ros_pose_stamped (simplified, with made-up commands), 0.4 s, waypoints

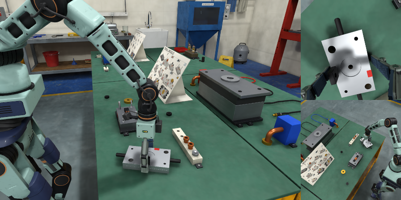R 505 -250 19, 0 0 -100, 39 92 0, 118. Base. Camera 361 -832 552, 23 87 -43, 97 -25 0
pose: {position: {x: 0.5046, y: -0.2495, z: 0.0188}, orientation: {x: 0.201, y: 0.980, z: -0.002, w: 0.002}}
gripper: {position: 0.1184}
base: {forward: 0.0000, left: 0.0000, turn_left: 0.000}

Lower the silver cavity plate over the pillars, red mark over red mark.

gripper: {position: 0.0653}
base: {forward: 0.0000, left: -0.0001, turn_left: 0.000}
